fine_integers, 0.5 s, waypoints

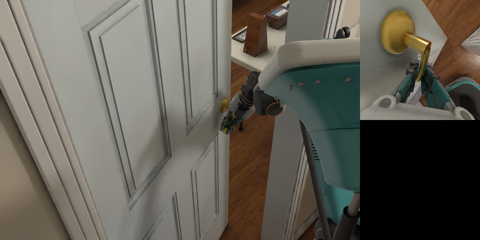R 667 -290 897, 38 24 -89, -81 -37 -45, 13. Camera -86 576 1996, 56 -47 -68, -69 -72 -7
66670,-29007,89712,-22887,14483,-2750,1285

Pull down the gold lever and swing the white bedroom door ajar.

76421,-25852,91464,-22520,12527,257,40
